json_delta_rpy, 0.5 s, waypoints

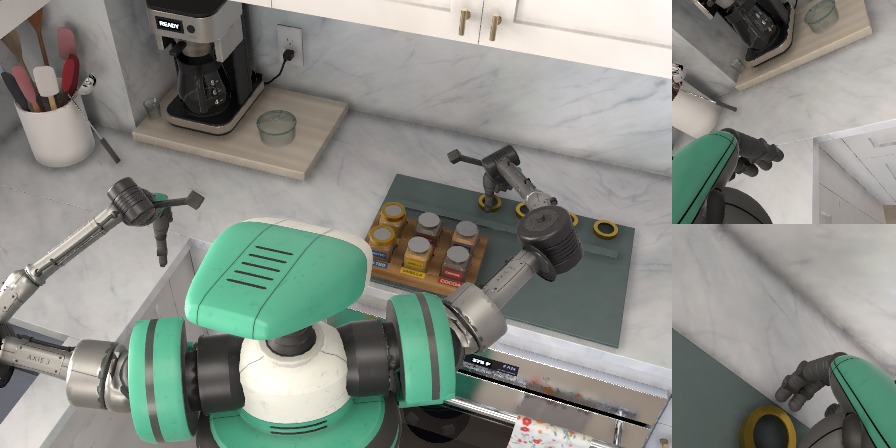R 623 -499 34, 0 1 -100, 90 -43 -1, 59, tips 15 10 124, 24 84 126, 6 84 125, -10 40 66, -22 39 59. L 392 228 221, 0 0 -100, -100 0 0, 96, tips 15 12 123, 21 -106 124, 4 -106 125, -13 -107 122, -28 -104 102. Base. Camera -659 -8 1258, 71 -7 -70, -11 -99 -2

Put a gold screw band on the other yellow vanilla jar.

{"right": {"position": {"x": 0.4, "y": -0.2, "z": -11.0}, "rotation": {"roll": 0.1, "pitch": -0.1, "yaw": -0.1}, "grip": 0.36, "thumb": {"thumb_x": 0.7, "thumb_y": 10.1, "thumb_z": -0.5}, "index": {"index_x": 0.0, "index_y": -7.4, "index_z": -0.5}, "middle": {"middle_x": 0.0, "middle_y": -7.7, "middle_z": -0.5}, "ring": {"ring_x": 0.0, "ring_y": 0.0, "ring_z": 0.4}, "little": {"little_x": 0.2, "little_y": 0.3, "little_z": -0.3}}, "left": {"position": {"x": 0.0, "y": -0.2, "z": 0.2}}}
